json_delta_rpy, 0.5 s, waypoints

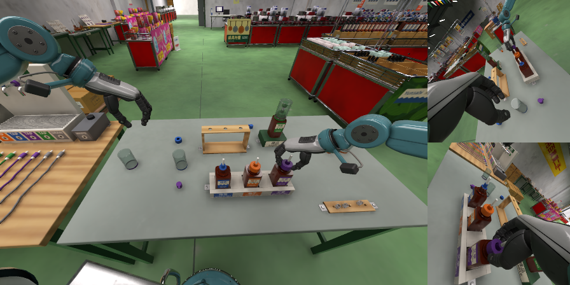R 503 -169 941, 0 -1 -100, 45 89 -1, 28, tips 14 25 124, 24 68 125, 6 69 125. L 440 310 1093, -1 0 -100, -57 82 0, 26, tips 15 -26 125, 23 -67 125, 6 -67 125. Base. Head 12 45. Camera 157 17 1341, 70 15 -70, 21 -98 0

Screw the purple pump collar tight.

{"right": {"position": {"x": -0.4, "y": -0.3, "z": 0.1}, "rotation": {"roll": 0.4, "pitch": 0.2, "yaw": -31.2}, "grip": 0.14, "thumb": {"thumb_x": 3.0, "thumb_y": 14.0, "thumb_z": -4.0}, "index": {"index_x": -1.2, "index_y": -7.8, "index_z": -1.6}, "middle": {"middle_x": -0.1, "middle_y": -7.1, "middle_z": -2.1}}, "left": {"position": {"x": 0.4, "y": -0.7, "z": -0.3}, "thumb": {"thumb_x": -0.1, "thumb_y": -0.1, "thumb_z": 0.0}, "index": {"index_x": 0.9, "index_y": -0.1, "index_z": 0.0}, "middle": {"middle_x": 0.0, "middle_y": 0.2, "middle_z": -0.4}}}
